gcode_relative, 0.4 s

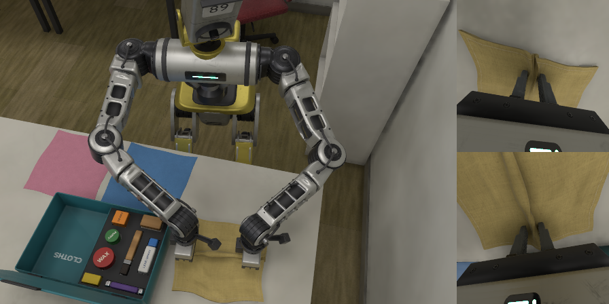R 515 -17 16, 0 0 -100, 100 -5 0, 23. L 524 162 16, 0 -1 -100, 100 -5 0, 23. Base. Camera 920 132 1132, -57 -5 -82, -8 100 0

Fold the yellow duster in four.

T1 G91 G1 X0.1 Y0.3 Z0.0 A0.0 B0.0 C0.0 S12.8
T2 G91 G1 X0.2 Y1.0 Z-0.7 A-0.1 B0.4 C0.0 S13.5
